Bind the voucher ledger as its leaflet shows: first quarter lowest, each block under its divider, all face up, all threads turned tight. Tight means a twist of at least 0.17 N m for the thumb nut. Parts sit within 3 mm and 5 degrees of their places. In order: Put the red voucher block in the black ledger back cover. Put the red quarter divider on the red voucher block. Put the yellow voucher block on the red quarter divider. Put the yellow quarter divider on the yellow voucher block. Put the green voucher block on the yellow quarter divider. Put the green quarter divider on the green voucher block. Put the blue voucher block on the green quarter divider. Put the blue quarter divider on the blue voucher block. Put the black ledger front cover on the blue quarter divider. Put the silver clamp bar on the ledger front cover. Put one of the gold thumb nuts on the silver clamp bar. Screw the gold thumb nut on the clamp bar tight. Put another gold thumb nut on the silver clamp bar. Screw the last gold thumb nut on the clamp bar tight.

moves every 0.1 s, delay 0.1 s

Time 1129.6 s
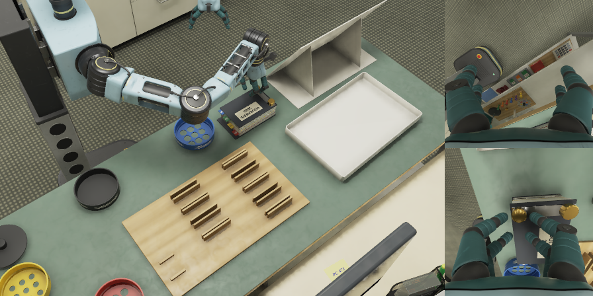C554 R528800530500600500571500430032t519476631i519524631m481521630r481479630e480753472 L489794611500600501600500500112t519572627i519428627m481428627r481573627e415750628

R509499495500429500500m500503501
R510499497501429500500
R510499500501429500500
R509499502500429500500r500499500e503494511
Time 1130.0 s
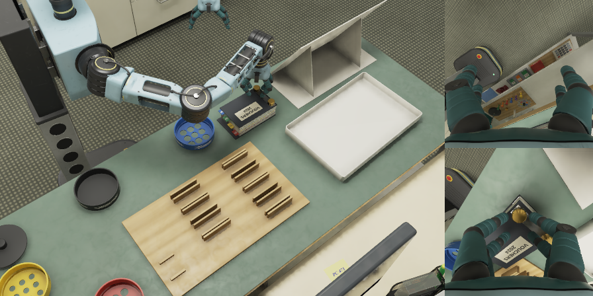C554 R533800529499600501599501516031t519476631i519524631m481523631r481477631e480752473 L489794611500600501600500500112t519572627i519428627m481428627r481573627e415750628

R509499505500428499500e504492513
R508499507500428499500
R506498508500429499500
R504499510500429499500
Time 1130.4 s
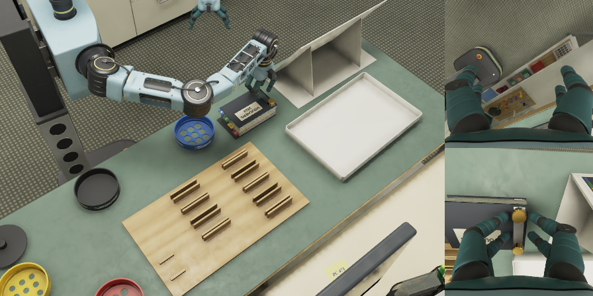C554 R535800531499600500562500578031t519476631i519524631m481523631r481476631e481750477 L489794611500600501600500500112t519572627i519428627m481428627r481573627e415750628

R502499510500429500500
R500499512500429500500
R498499512500429500500
R495499512500429499500e501496508
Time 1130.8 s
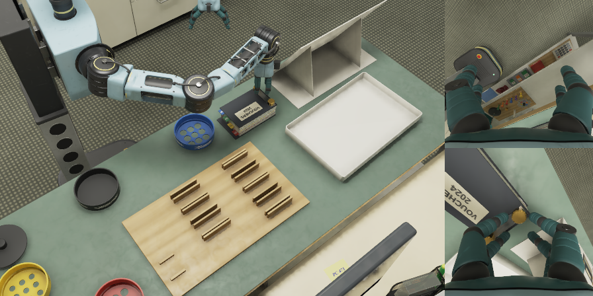C554 R536800535499600500474500596031t519476631i519524631m481523631r481476631e482750481 L489794611500600501600500500112t519572627i519428627m481428627r481573627e415750628

R493499510500429499500e501495505
R491499508500429500500
R490499506500429500500
R488499505500429500500
